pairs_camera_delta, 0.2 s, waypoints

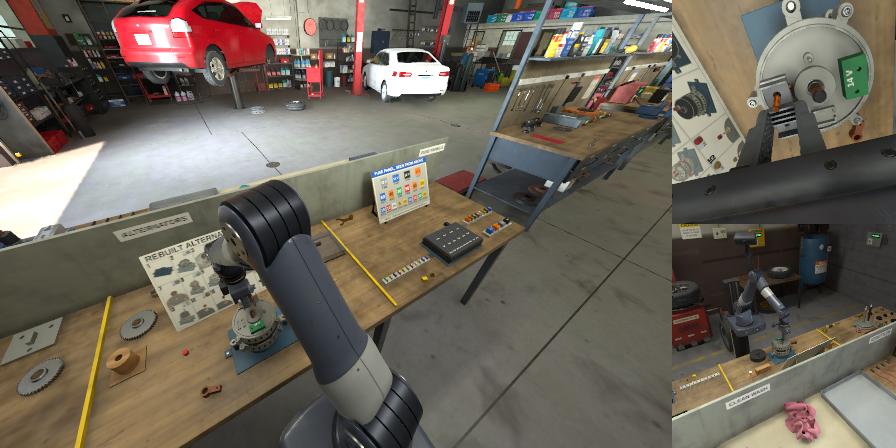R -287 242 712, 0 77 63, 51 54 -66, 25. Base. Camera 821, 0 -78 -63

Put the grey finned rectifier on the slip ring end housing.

position x=+0 y=+5 z=+4 rotation rx=-0.4 ry=+0.4 rz=+0.3 grip=-25 | base forward=+0 left=+0 turn_left=+0.0
